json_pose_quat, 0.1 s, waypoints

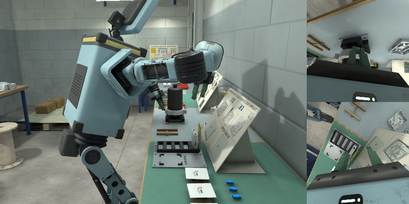R 353 -333 254, -7 25 -97, 97 26 -1, 56. L 419 107 80, 25 -44 -86, 87 50 0, 12. Base. Camera -357 -1218 506, 45 86 -24, 88 -47 -1
{"right": {"position": [0.353, -0.333, 0.254], "rotation": [0.105, -0.604, -0.786, -0.077], "gripper": 0.056}, "left": {"position": [0.419, 0.107, 0.080], "rotation": [0.227, 0.484, 0.835, -0.130], "gripper": 0.012}, "base": [0.000, 0.000, 0.000]}

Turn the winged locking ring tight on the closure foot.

{"right": {"rotation": [0.108, -0.606, -0.784, -0.078]}, "left": {"position": [0.418, 0.107, 0.079], "rotation": [0.226, 0.482, 0.837, -0.130], "gripper": 0.030}}
